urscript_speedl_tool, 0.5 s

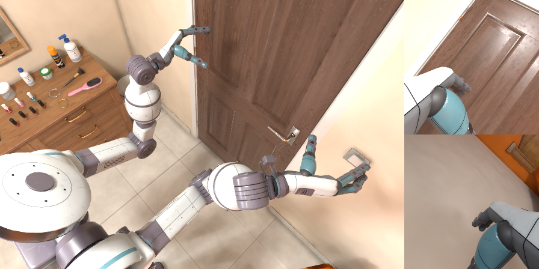R 352 657 305, 65 12 75, 76 -5 -65, 119, tips 21 -14 152, 30 130 154, 6 130 155. L 9 735 781, 98 21 1, -5 27 -96, 119, tips 21 14 152, 30 -130 154, 6 -130 154. Camera 2215, 0 87 49, 100 0 0

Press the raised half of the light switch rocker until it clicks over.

speedl(in_tool([0.000, 0.000, 0.000, 0.00, 0.00, 0.00]), a=5) # right
rq_move(164) # right
set_thumb([0.109, 0.280, -0.119]) # right
set_index([0.016, 0.097, -0.070]) # right
set_middle([0.002, 0.105, -0.044]) # right
speedl(in_tool([0.000, 0.000, 0.000, 0.00, 0.00, 0.00]), a=5) # left
rq_move(0) # left
set_thumb([0.000, 0.000, 0.000]) # left
set_index([0.000, 0.000, 0.000]) # left
set_middle([0.000, 0.000, 0.000]) # left
